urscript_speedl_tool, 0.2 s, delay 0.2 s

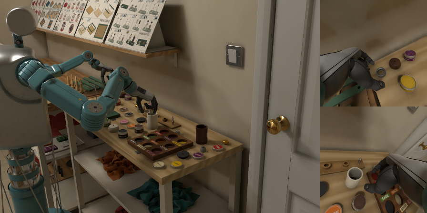R -77 547 1465, 7 97 25, 98 -2 -21, 26, tips 15 19 124, 15 75 125, 6 43 74. L -344 572 2080, 21 92 -33, -83 -1 -55, 42, tips 15 -7 124, 15 -86 125, 6 -43 74. Base. Camera 656, -1 34 94, 100 4 0

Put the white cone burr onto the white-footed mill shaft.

speedl(in_tool([-0.040, 0.209, 0.057, -0.11, 0.28, 0.63]), a=5) # right
rq_move(187) # right
set_thumb([0.000, 0.000, 0.000]) # right
set_index([0.000, 0.000, 0.000]) # right
set_middle([0.000, 0.000, 0.000]) # right
speedl(in_tool([0.000, 0.000, 0.000, 0.00, 0.00, 0.00]), a=5) # left
rq_move(143) # left
set_thumb([0.000, 0.000, 0.000]) # left
set_index([0.000, 0.000, 0.000]) # left
set_middle([0.000, 0.000, 0.000]) # left
set_base([0.000, 0.000, 0.00])
